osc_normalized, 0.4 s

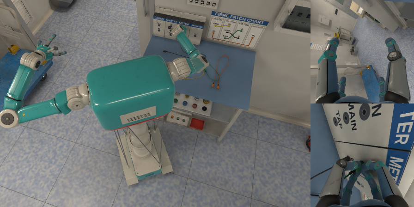R 573 -542 130, 60 -49 -63, -14 -84 52, 4, tips 0 -13 120, 6 0 116, 0 4 116, -13 0 120. L 382 357 429, 80 -37 -47, -54 -79 -30, 126, tips 0 73 123, 73 0 123, 0 -73 123, -73 0 123. Base. Camera -652 70 1364, 47 -14 -87, -30 -95 -1

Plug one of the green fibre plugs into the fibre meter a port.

[-0.002, 0.003, 0.005, 0.000, 0.000, 0.000, 0.92, 0.000, -0.128, 0.081, 0.136, 0.000, 0.102, 0.000, 0.122, 0.095, -0.193, 0.000, 0.145, 0.000, 0.000, 0.000, 0.000, 0.000, 0.000, -1.00, 0.000, 0.000, 0.000, 0.000, 0.000, 0.000, 0.000, 0.000, 0.000, 0.000, 0.000, 0.000, 0.000, 0.000, 0.000]
